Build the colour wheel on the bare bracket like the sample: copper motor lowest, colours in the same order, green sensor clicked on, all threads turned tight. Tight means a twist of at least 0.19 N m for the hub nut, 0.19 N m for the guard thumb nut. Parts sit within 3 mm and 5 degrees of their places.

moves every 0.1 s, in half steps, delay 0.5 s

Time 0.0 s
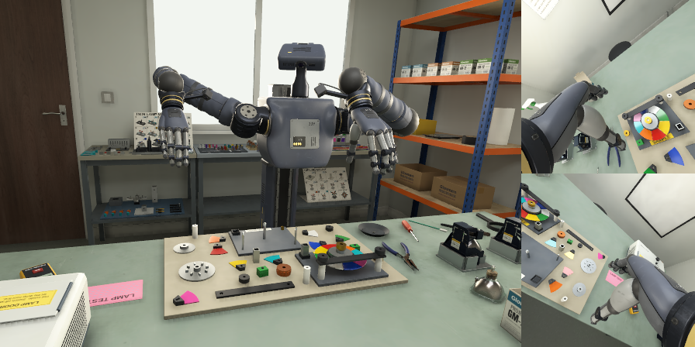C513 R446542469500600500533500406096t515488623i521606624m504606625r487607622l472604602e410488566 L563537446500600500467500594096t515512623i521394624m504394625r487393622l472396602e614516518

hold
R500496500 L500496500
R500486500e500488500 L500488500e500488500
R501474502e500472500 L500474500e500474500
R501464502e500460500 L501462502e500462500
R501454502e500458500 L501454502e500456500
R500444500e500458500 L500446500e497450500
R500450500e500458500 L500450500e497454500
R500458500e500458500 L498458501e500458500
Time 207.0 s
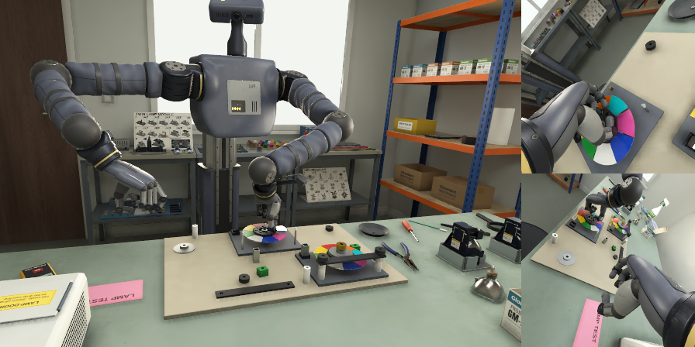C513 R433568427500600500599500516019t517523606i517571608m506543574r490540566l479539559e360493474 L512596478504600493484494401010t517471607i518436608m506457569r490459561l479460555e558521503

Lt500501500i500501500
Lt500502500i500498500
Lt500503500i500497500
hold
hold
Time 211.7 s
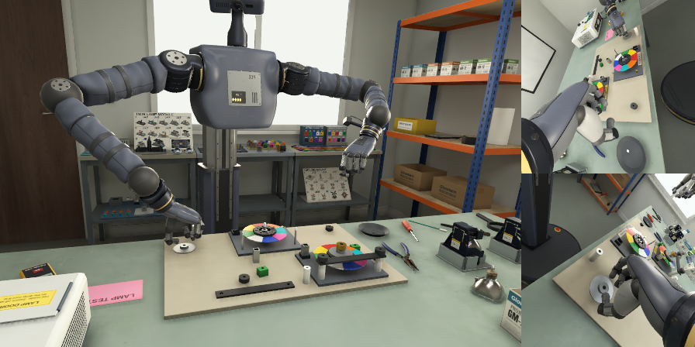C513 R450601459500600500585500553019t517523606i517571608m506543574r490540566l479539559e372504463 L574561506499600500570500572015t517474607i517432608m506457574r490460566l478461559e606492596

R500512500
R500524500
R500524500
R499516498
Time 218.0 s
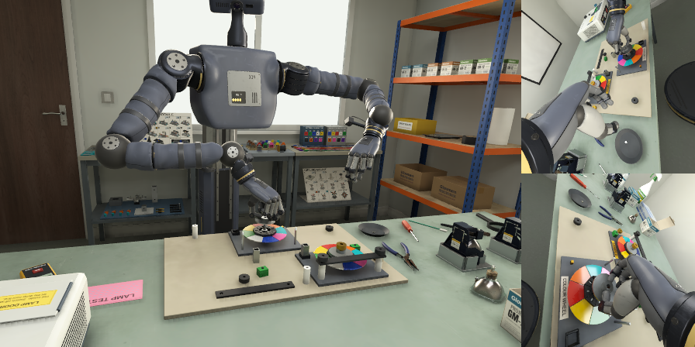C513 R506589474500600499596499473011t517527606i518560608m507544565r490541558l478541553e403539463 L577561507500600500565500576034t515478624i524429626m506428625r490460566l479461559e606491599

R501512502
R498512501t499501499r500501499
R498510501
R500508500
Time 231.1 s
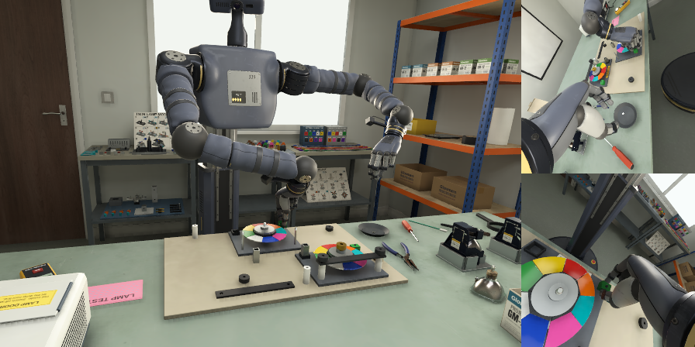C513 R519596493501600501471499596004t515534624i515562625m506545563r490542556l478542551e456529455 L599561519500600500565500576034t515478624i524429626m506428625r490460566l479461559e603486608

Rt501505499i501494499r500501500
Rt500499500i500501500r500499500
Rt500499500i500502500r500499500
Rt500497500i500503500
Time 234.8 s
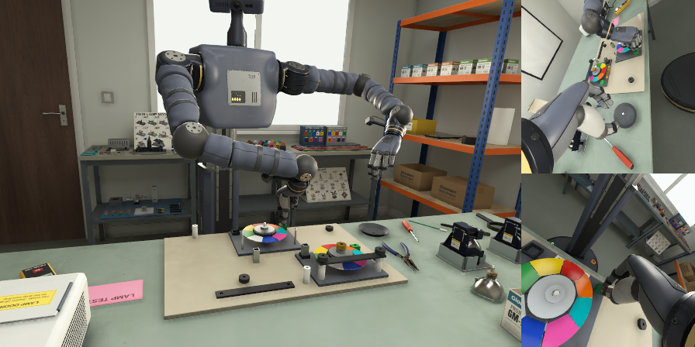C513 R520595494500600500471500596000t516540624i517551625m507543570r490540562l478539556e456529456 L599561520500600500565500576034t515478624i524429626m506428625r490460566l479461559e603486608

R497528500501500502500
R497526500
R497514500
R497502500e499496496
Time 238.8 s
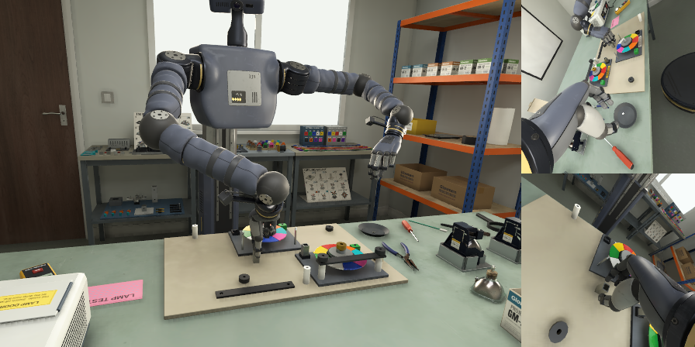C513 R500596445500600500484500599013t515527625i515566626m507544574r490540566l479539559e440521446 L599561519500600500565500576034t515478624i524429626m506428625r490460566l479461559e603486608

Rt501508497i501491496m500499499r500500498l500500499
Rt501512496i502487495m500500497r500500497l500500497
Rt501513496
R500500500t501513496m500500497r500500497
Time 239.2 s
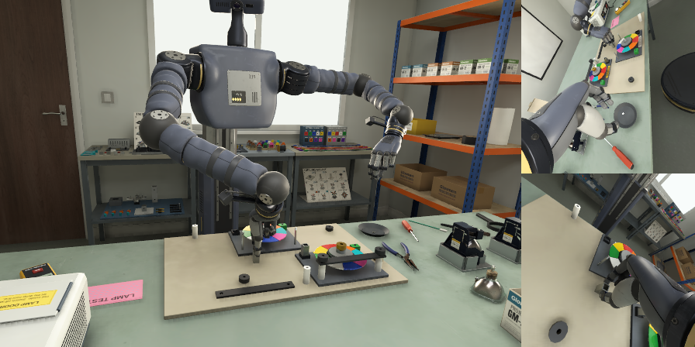C513 R500596445500600500484500599005t515532625i516560627m507544574r490540566l479539559e440521446 L599561519500600500565500576034t515478624i524429626m506428625r490460566l479461559e603486608

Rm500500497r500500497l501501498
Rm500500497l501501498
Rt501512497m500500497r500500497l501501498
Rm500500497r500500497l500500498
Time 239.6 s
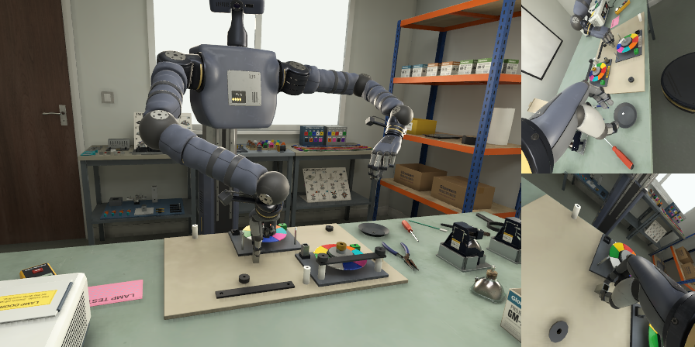C513 R500596445500600500484500599004t515532624i516558626m507544572r490540564l479539558e439521446 L599561519500600500565500576034t515478624i524429626m506428625r490460566l479461559e603486608

hold
Rm500500497r499501498l500500498
R500494500
R498474501m500500497r499501498l500501498
R496450505e481474484
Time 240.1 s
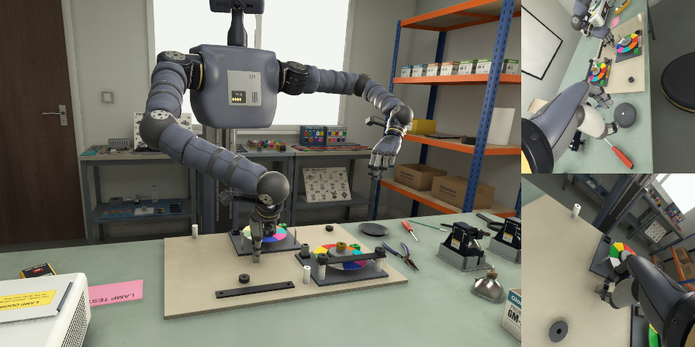C513 R500596445500600500484500599004t515533624i516558626m507544568r491540560l479540555e440521446 L599561519500600500565500576034t515478624i524429626m506428625r490460566l479461559e603486608

R488428524502498499500e466468481
R477420547502494499500t502512496m500501499r500502499l500501499e452470483
R464438576500492500500e446482490
R455466598501492502500e444496499
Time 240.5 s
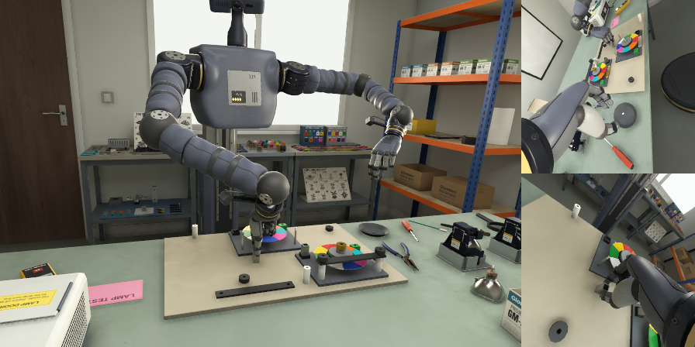C513 R500595445500600500484500599004t515532625i516558626m507544565r490541558l479540552e439520446 L599561519500600500565500576034t515478624i524429626m506428625r490460566l479461559e603486608

R449490610501494502500e449508505
R451510609501494502500e456518511
R457536594503494500500e471526514
R468556571503494500500
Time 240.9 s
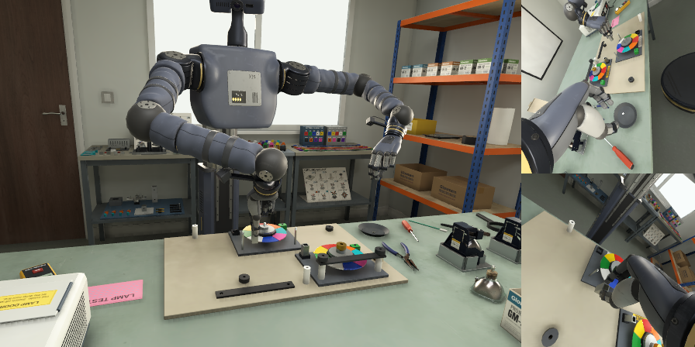C513 R498581450501600500482500598004t515532625i516558626m507544563r490541556l478541551e432515443 L599561519500600500565500576034t515478624i524429626m506428625r490460566l479461559e603486608

R481558539
R494546515502498499500
R500526503
hold
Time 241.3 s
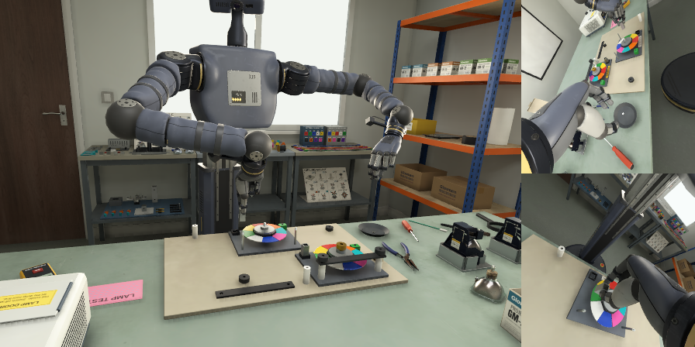C513 R488578473500600499476501597004t515533624i516558626m507545563r490543556l478542551e421516444 L599561519500600500565500576034t515478624i524429626m506428625r490460566l479461559e603486608

hold
hold
R500502500500498500500
R502506499501498502500
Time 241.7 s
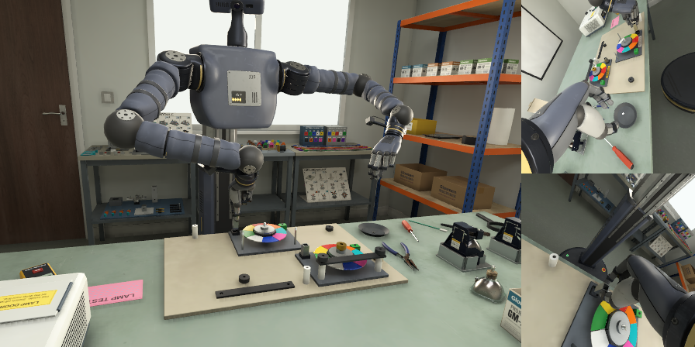C513 R483590483500600500474500596004t515533624i516558626m507545563r490543556l478542551e419522447 L599561519500600500565500576034t515478624i524429626m506428625r490460566l479461559e603486608

R502510499503498500500
R499510498
R500510500
R500510500
R500508500
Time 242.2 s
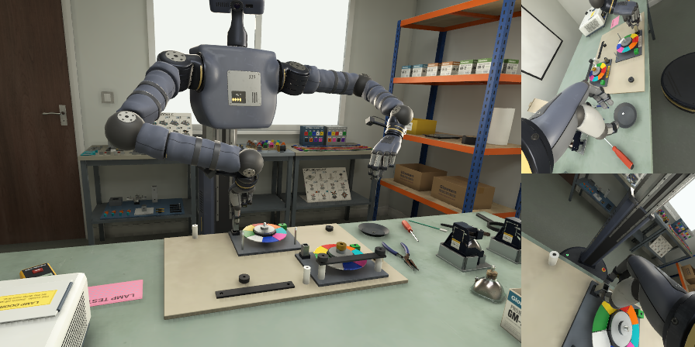C513 R483590483501600501473500596004t515533624i516558626m507545563r490543556l478542551e419522447 L599561519500600500565500576034t515478624i524429626m506428625r490460566l479461559e603486608

hold
hold
hold
Rt501506499i501494498
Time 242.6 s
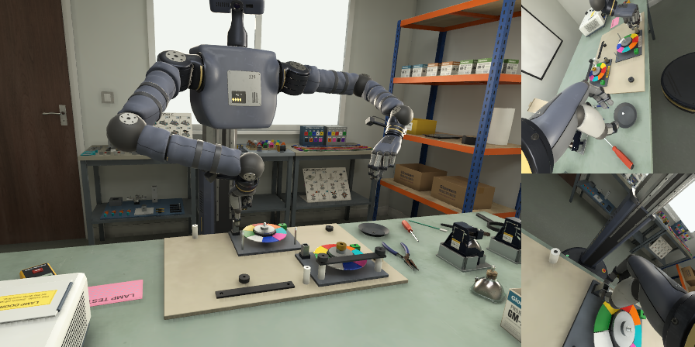C513 R483592483500600502472498596004t515533624i516558626m507545563r490543556l478542551e420523447 L599561519500600500565500576034t515478624i524429626m506428625r490460566l479461559e603486608

Rt499500500i500499500
Rt500498500i500502500
Rt500498500i500503500
Rt501497500i500504500
Rt500493500i499509500m500500502r500499502l500499501
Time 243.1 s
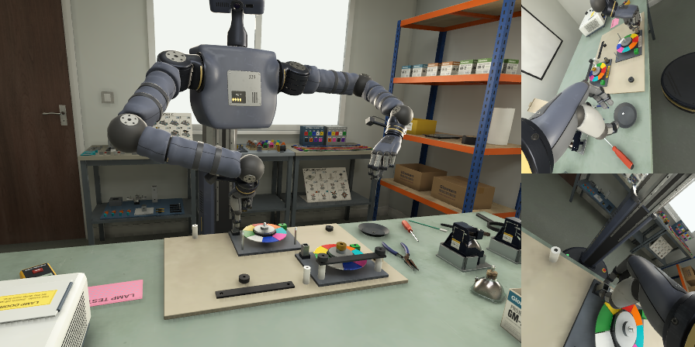C513 R483594483500600502472498596004t515532624i516558626m507545563r490543556l478542551e420524448 L599561519500600500565500576034t515478624i524429626m506428625r490460566l479461559e603486608

Rt500494500m500497504r500497503l501497503
Rt500497500i499506499m500499505r500498506l500499504
Rm499499508r500499504l500499503
Rr500500503l501499506
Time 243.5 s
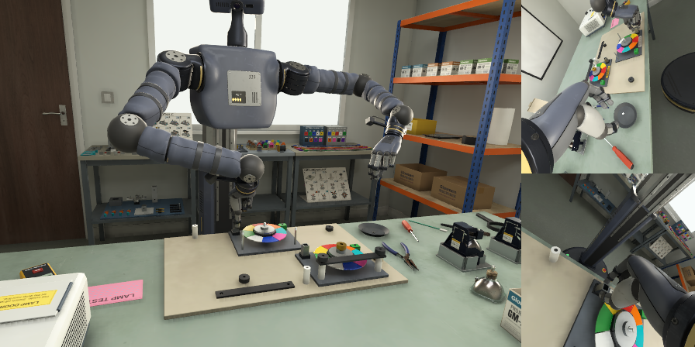C513 R483594483500600502472498596009t515530625i516561626m507545563r490543556l478542551e420524448 L599561519500600500565500576034t515478624i524429626m506428625r490460566l479461559e603486608

Rr500500502
Ri500499500m500500502r500500502
R500488500500502500500t500503500i500498500m500500502r500500504 L496506488500496500500
R500468500500508500500t500508499i501494499m500500501r500500502l500501500 L491516467500492500500
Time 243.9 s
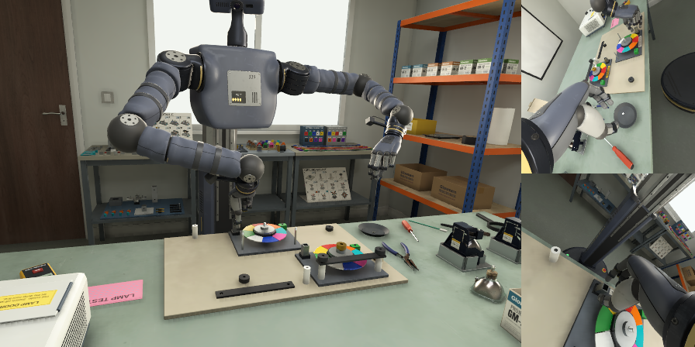C513 R483594483500600502472498596017t515525625i515569625m507544568r490540561l478540554e420524448 L599561519500600500565500576034t515478624i524429626m506428625r490460566l479461559e603486608

R499442498500520500500t500502500i500498500m500501502r500500502l500500501 L484528442500482500500
R499418498500536500500t500499500i500499500r500500501 L480542415500470500500
R496406495500552500500e441454491 L475550402500460500500
R490408487500566500500 L473552396502452499500
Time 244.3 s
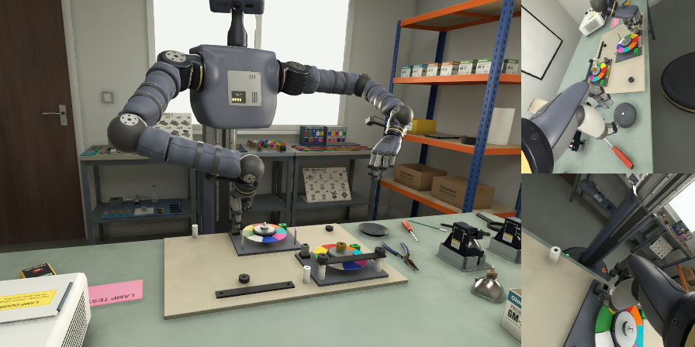C513 R483593483500600502472498596017t515525625i515570625m506543572r490540563l479539559e420524448 L599561519500600500565500576034t515478624i524429626m506428625r490460566l479461559e603486608

R485420476501574502500 L473548396500448497500
R478442464501574502500 L471546397499448498500
R473460453500572500500 L472546399497448500500e489574421
R464476437500576500500 L474550395497448500500e475590416
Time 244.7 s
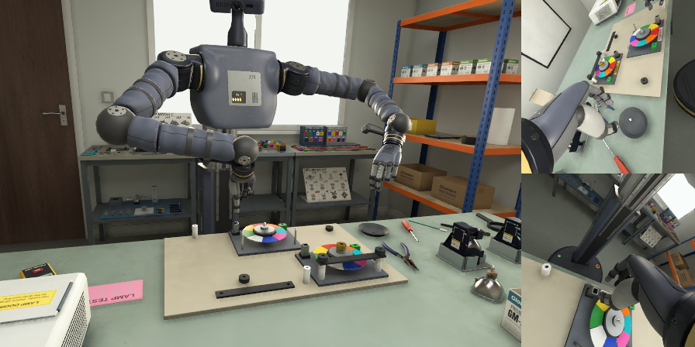C513 R483576482501600501498499600013t515527624i515568625m506544574r490540566l479539560e411517446 L595570502499600500548500588034t515478624i524429626m506428625r490460566l479461559e606494596

R456486423500578500500 L476554393499450498500
R449494411500578500500 L474552395498458497500
R444498404500576500500 L475550406499466496500
R447500408498564501500 L484542435500472497500
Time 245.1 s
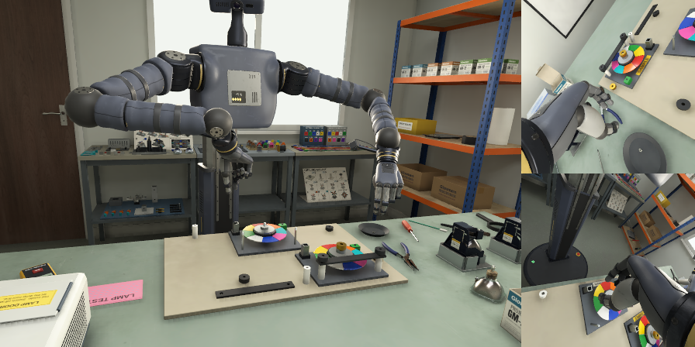C513 R479563475501600501551499586014t515527624i515568625m506544574r490540566l479539560e391507450 L589580480499600501512499599034t515478624i524429626m506428625r490460566l479461559e607506577

R453500420498550501500 L493532463499478498500
R466500441498532501500 L499518486499488498500
R477500459500518500500
R490500480500508500500 L503500500
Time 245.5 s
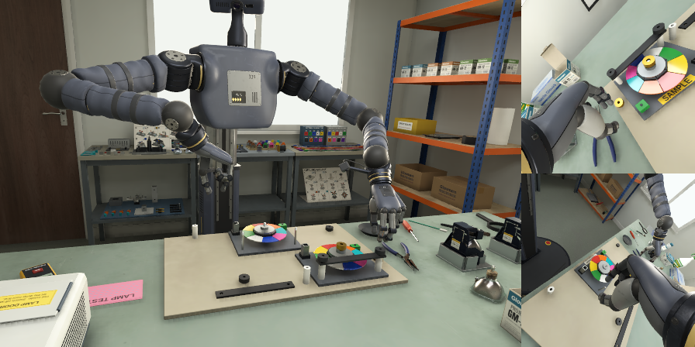C513 R468561456501600501590499543014t515527624i515568625m506544574r490540566l479539560e372497461 L583592458499600500481500598034t515478624i524429626m506428625r490460566l479461559e598523557

hold
hold
L501502502
L501512502
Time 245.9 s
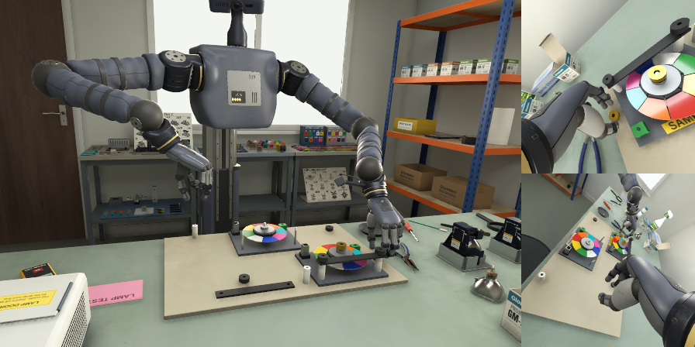C513 R460561443500600500598500519014t515527624i515568625m506544574r490540566l479539560e367493465 L582596453500600500471500596034t515478624i524429626m506428625r490460566l479461559e594527552

L501522502
L500522500
L500516500
L500508500
L498502501498498501500
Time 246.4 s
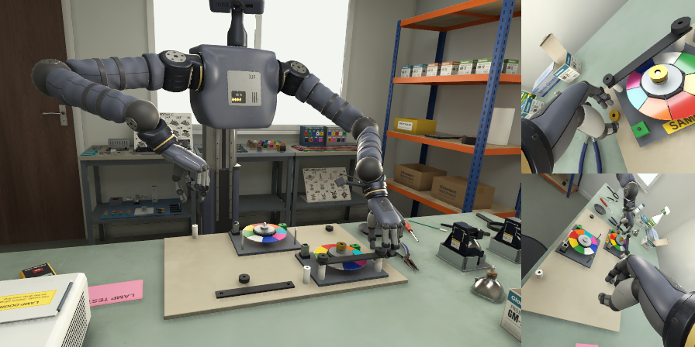C513 R460561441500600500599500516014t515527624i515568625m506544574r490540566l479539560e367493466 L582597453500600500471500596034t515478624i524429626m506428625r490460566l479461559e593528552

hold
L501500502500500500500t500496500i500505500m500504500
Lt500495500i500506500m500505500
Li500506500m500505500
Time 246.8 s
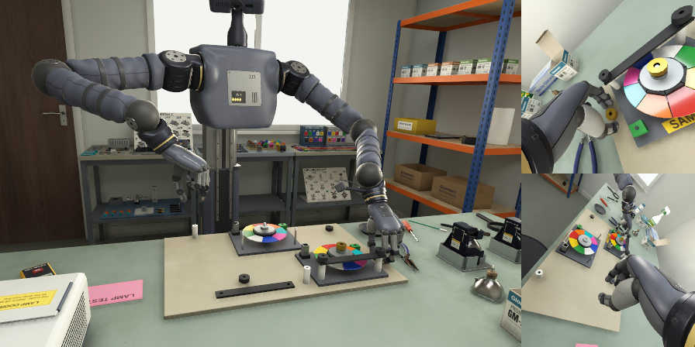C513 R460561441500600500599500517014t515527624i515568625m506544574r490540566l479539560e367493466 L582601453500600500471500596034t515478624i524429626m506428625r490460566l479461559e592529552

Lt500496500i500506500m500505500
Lt499496500i500506500m500505500
Lt499496500i500506500m500505500
Lt499500500i500501500m500505500
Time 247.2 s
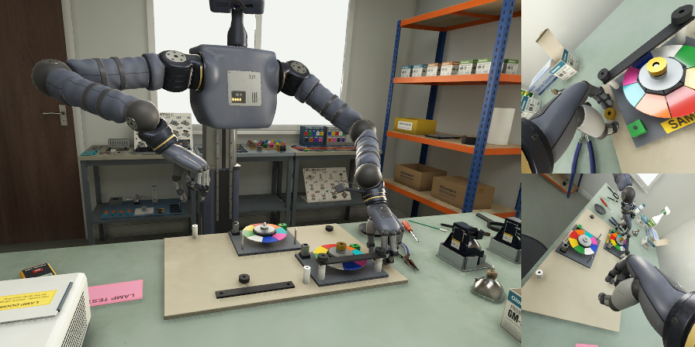C513 R460561441500600500599500517014t515527624i515568625m506544574r490540566l479539560e367493466 L582601453500600499470500595033t515477624i524429626m506429625r490460566l479461559e592529552

Lt501496499i500503499m500502499
Lt502489497i499504498m500503498r500499498l500500498
Lt502485496i499506498m500504497r500500497
Ll501500497
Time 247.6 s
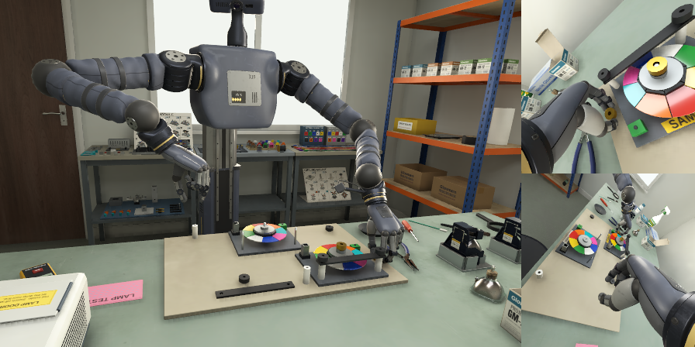C513 R460561441500600500599500517014t515527624i515568625m506544574r490540566l479539560e367493466 L582601453500600500470500595021t515472625i524437626m506435626r490460566l479461559e592529552

Li499507498m500506498r500500497
Li499508498m500507498r500500497l501499497
hold
Lt501487497r500500497l500500498
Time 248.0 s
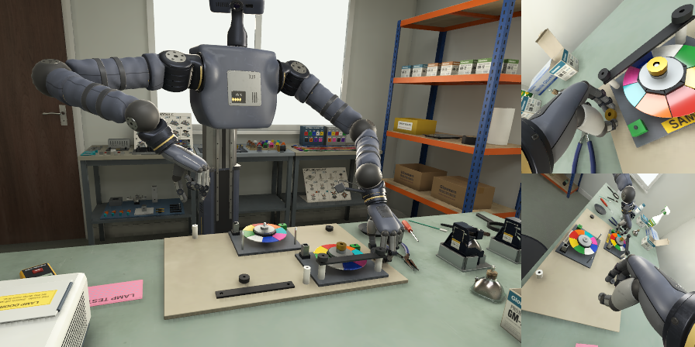C513 R460561441500600500599500517014t515527624i515568625m506544574r490540566l479539560e367493466 L582601453500600500470500595019t515472625i524439626m506437625r490460565l479461559e592529552

Lt502486496l500500498
Lm499507497r500499497l500500498
R496500498 L500496500l500499498
R483500490 L500478500
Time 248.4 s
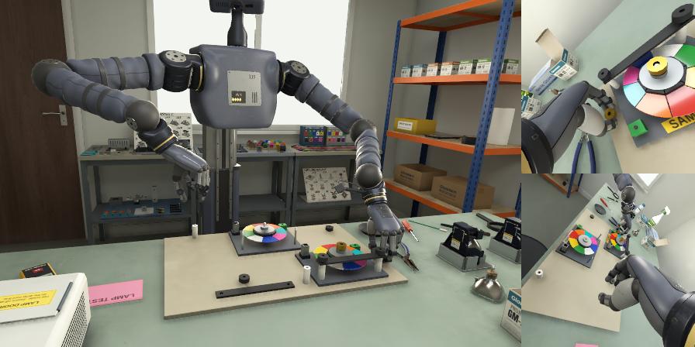C513 R460561441500600500599500517014t515527624i515568625m506544574r490540566l479539560e367493466 L582601453500600500470500595017t515470624i524439625m506437625r490460562l479461556e592529552

R467500482 L497454500500502500500
R447500472 L484430505500504500500r500499499l500499499e522468506
R433500463 L463418510500508500500
R429500461 L434430519500510500500
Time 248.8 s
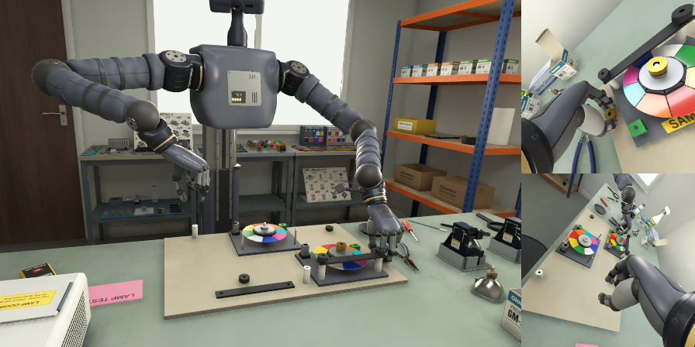C513 R460561441500600500599500517014t515527624i515568625m506544574r490540566l479539560e367493466 L582601453500600500470500595017t515471624i524440626m506437625r490460558l479460553e592529552

R433500463 L407452526500512500500r499499499
R447498469 L394478531500512500500
R465500479 L389494532501512502500
R483500490 L388500533501512502500e482522483
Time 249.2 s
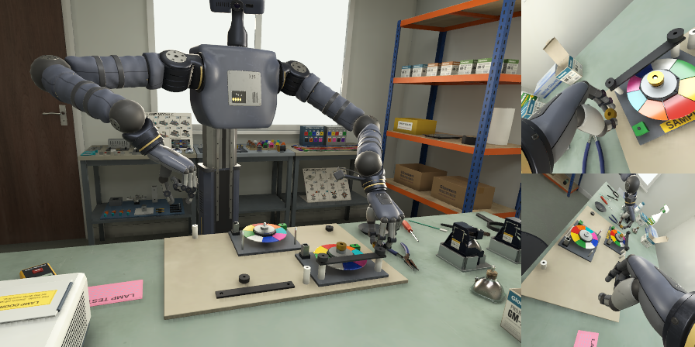C513 R449561435500600500599500516014t515527624i515568625m506544574r490540566l479539560e363489470 L579587454500600499473501596017t515471624i524440626m506437625r490458557l478459551e596524553

R493500498 L388500533500512500500
L388500531500512500500
L387500532503512500500
L388500533502510499500
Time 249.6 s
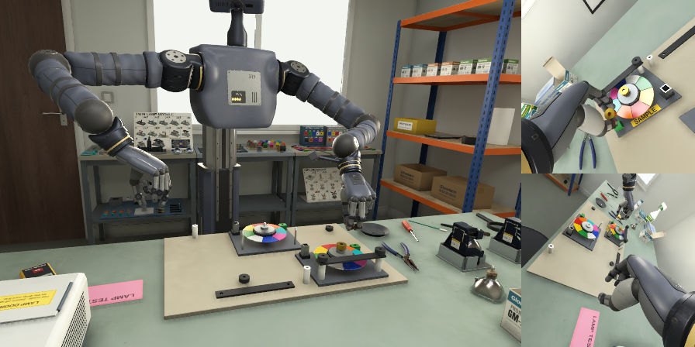C513 R437561429501600500599500516014t515527624i515568625m506544574r490540566l479539560e361486473 L557581460500600499482501598017t515471624i524440626m506437625r490458556l478459551e595526554

L389500532500510500500e453534467
L395504530501508502500e451532467
R501500502 L409506525500506500500e451530471
L437516519500506500500e462524483
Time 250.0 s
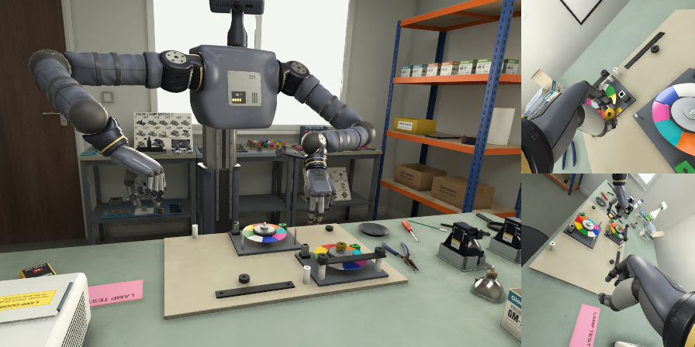C513 R436561428500600500599500517014t515527624i515568625m506544574r490540566l479539560e360487473 L535581466500600499490501599017t515471624i524440626m506437625r490458556l478459551e591531550

L464520512
L485516506
hold
hold
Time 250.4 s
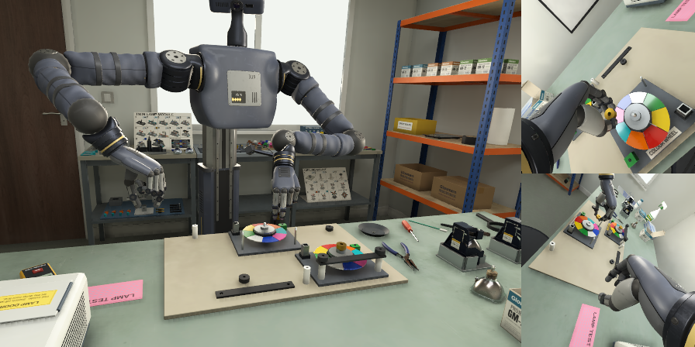C513 R436561428500600500599500517014t515527624i515568625m506544574r490540566l479539560e360486473 L510582474500600500497500600017t515471624i524440626m506437625r490458556l478459551e578540542

hold
hold
hold
L501502502500500503500
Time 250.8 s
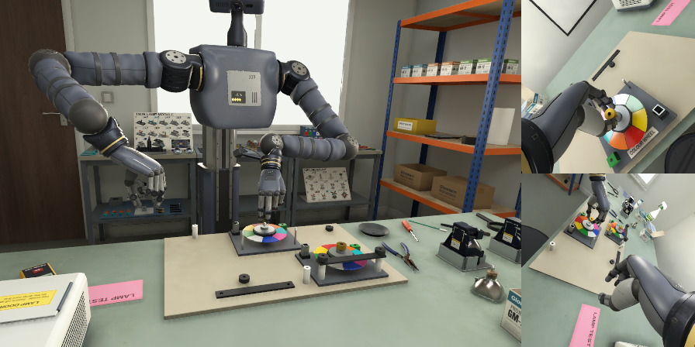C513 R436561428500600500599500517014t515527624i515568625m506544574r490540566l479539560e360486473 L505585475500600500498500600017t515471624i524440626m506437625r490458556l478459551e575542541

L501506502499500506500
L501510502498500504500
L501510502
L500508500
L500506500
L500504500
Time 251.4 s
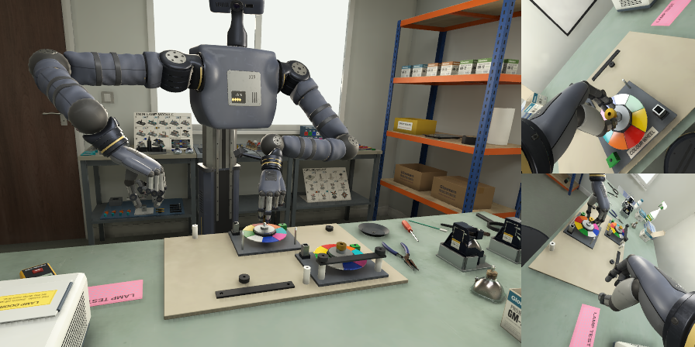C513 R436561428500600500599500517014t515527624i515568625m506544574r490540566l479539560e360486473 L505585475498600499498501600017t515471624i524440626m506437625r490458556l478459551e575543542

Li498508497r500499499
hold
hold
L501500502500550497500t502483495i498509497m500507497
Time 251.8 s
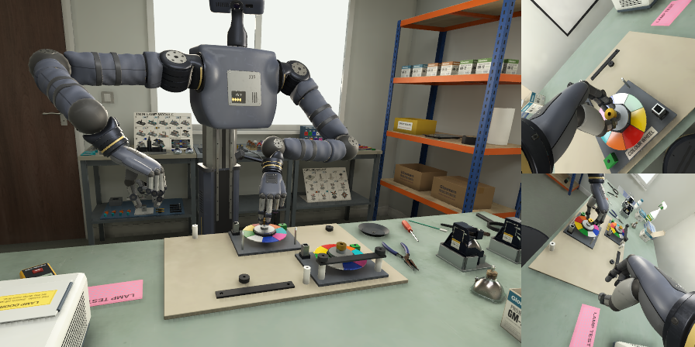C513 R436561428500600500599500517014t515527624i515568625m506544574r490540566l479539560e360486473 L505587475497600499498501600017t515471624i524440626m506437625r490458556l478459551e575543543

L500502503501600494500e571418478
L502500503502610496500m500508497
L504500502502602499500
L504500502500592500500
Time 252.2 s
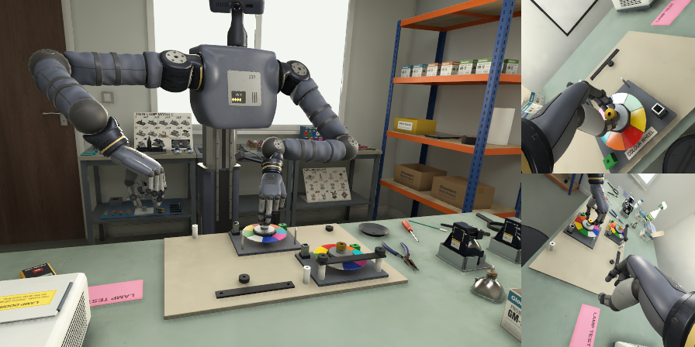C513 R436561428500600500599500517014t515527624i515568625m506544574r490540566l479539560e360486473 L505587475497600499498501600017t515471624i524440625m506437625r490457556l478459551e575543543

L503498500500578503500
L504500499501570502500
L504500499500570500500
L503500498500572500500
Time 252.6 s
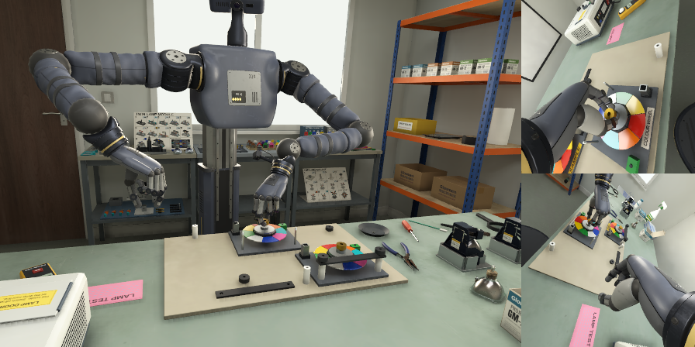C513 R437561428500600500599500516014t515527624i515568625m506544574r490540566l479539560e360486473 L505588476501600501559499580016t516470624i524440625m506437625r490457556l478459551e585530539

L503498498500576500500t499484495e469526478
L503498498500580500500
L503500498500594500500
L500500497500612500500t499487496i499508497m500507497
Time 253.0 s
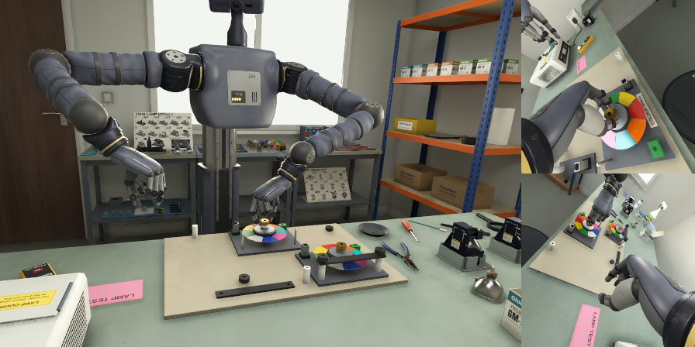C513 R436561428500600500599500517014t515527624i515568625m506544574r490540566l479539560e360486473 L505588476500600500594500535016t517470624i524440626m506437625r490457556l478459551e589513527

L499500496500620500500t500495499i499503499m500503499
L499498496500610500500t500501500i500499500m500499500e415486436
L499498498502532499500t500502500i500498500m500498500
L499500498502440499500t499503500i500497500m500497500
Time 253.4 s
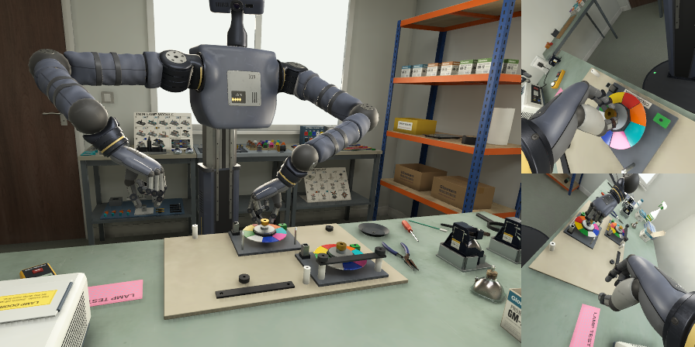C513 R437561429500600500599500517014t515527624i515568625m506544574r490540566l479539560e360486473 L505588476501600499595499468016t516469624i524439626m506437625r490457556l478459551e579515518

L501502502500392500500t499503500i500497500m500496500e581510562
L504500502498382501500t500503500
L502498503498394501500t500501500i499499500
L497498502500408503500e553488548
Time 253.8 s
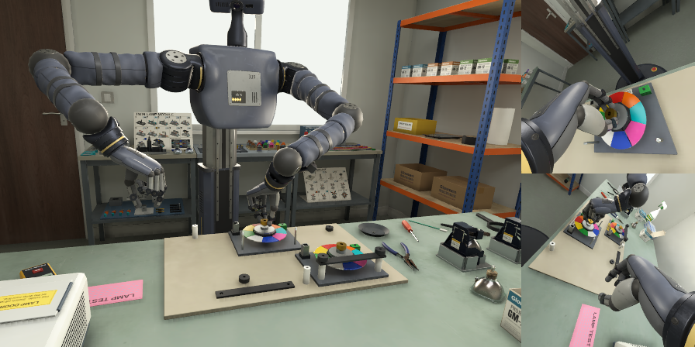C513 R436561428500600500599500517014t515527624i515568625m506544574r490540566l479539560e360486473 L505587475500600500558500419020t518472624i524437626m506436625r490457556l478459551e566514508

L496500501500416500500e540486537
L498500501500420500500t499500500i500498500r500502504l500500503e527522550
L498500504500422503500r500501504l500501503e512568570
L500500503500418503500r500502507l501503504e496590578
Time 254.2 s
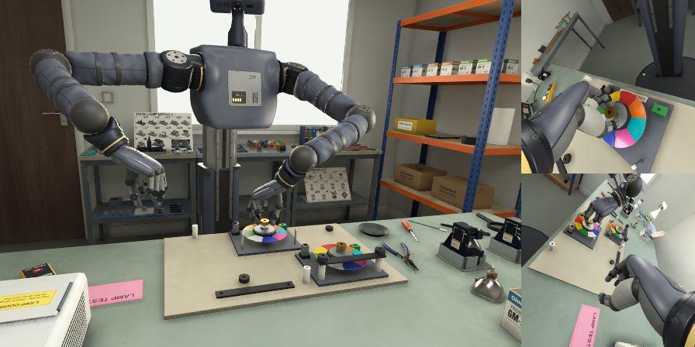C513 R437561429500600500599500517014t515527624i515568625m506544574r490540566l479539560e360487473 L506588475501600500597499477026t517474624i524434626m506432625r490457556l478459551e579516518

L501500502500412500500t499500500r500500504l501502504
L502500499500406497500r500500504l500500503
L500500497500398497500t499495500i500507500m500505500r500501504l500500504
L498500497499388498500
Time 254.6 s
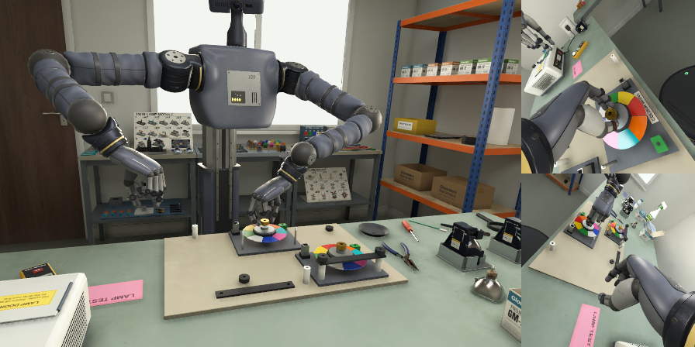C513 R436561428500600500599500516014t515527624i515568625m506544574r490540566l479539560e360486473 L505588476500600500592500538027t516474624i523433626m506432626r490458557l478459552e588516528

L499500498499434498500t500495500i500507500m500506500
L501500502499528498500t500499499i500503499m500501499
L503502500500590497500t500494498i499505498m500504498r500500499
L506502501502602499500t500487496i499507497m500506497r500500497l501500498
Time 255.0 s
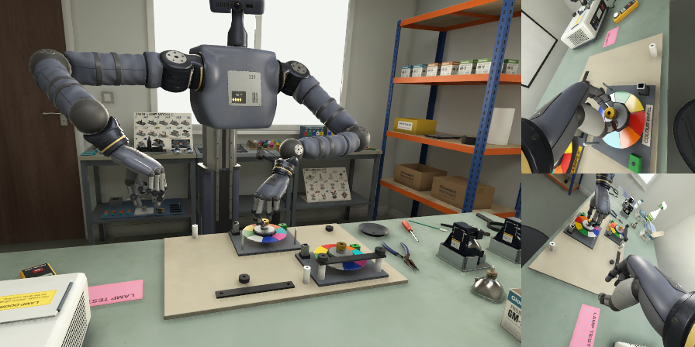C513 R436561428500600500599500517014t515527624i515568625m506544574r490540566l479539560e360486473 L505588476500600501540500592026t515474624i524433626m506433626r490459564l478460557e581539545

L504502502501598502500t501482495i498509497m500508497
L503500500501592502500t500484495r500500497l501499497
L503500498500584500500r500500497l501499497
L503500498500582500500i499509497e495444439
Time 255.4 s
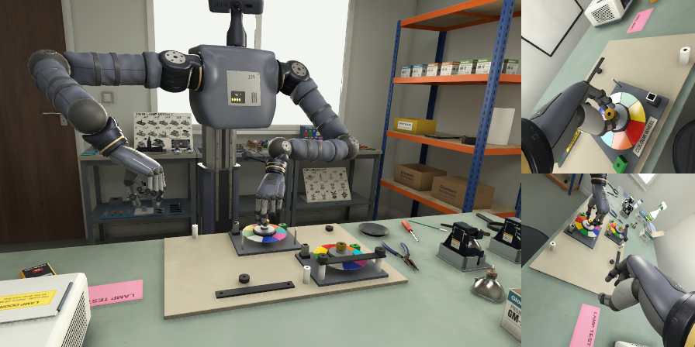C513 R436561428500600500599500517014t515527624i515568625m506544574r490540566l479539560e360486473 L505588476501600500543500590019t516471624i524438626m506436625r490460566l478461559e581539545

L502500496500584500500r500500497l500500498
L502500496501588502500r500499497l500500498
L502498496501594502500
L499500496500608500500m499508497r500499497l500499498
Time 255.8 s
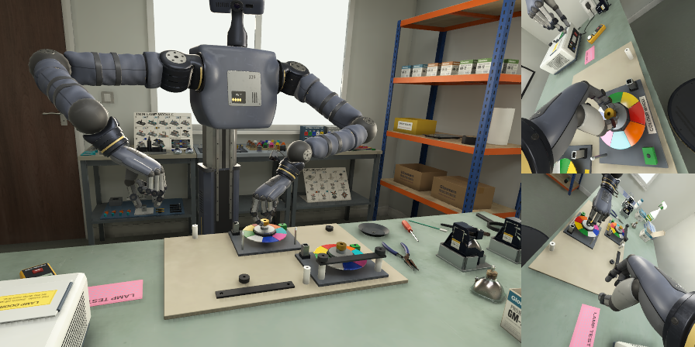C513 R436561428500600500599500517014t515527624i515568625m506544574r490540566l479539560e360486473 L505588476501600500590500543017t516469624i523438625m506436625r490460562l479460556e588523534

L498500497500618500500t499491497i499505498m500505498r500500499l500500499e417488422
L498498497502622499500t500498500i500501500m500501500r500500501l500500501
L498498497502604499500t500501500i500499500m500498500
L496498498503558500500t500502500i500497500m500497500r500500501
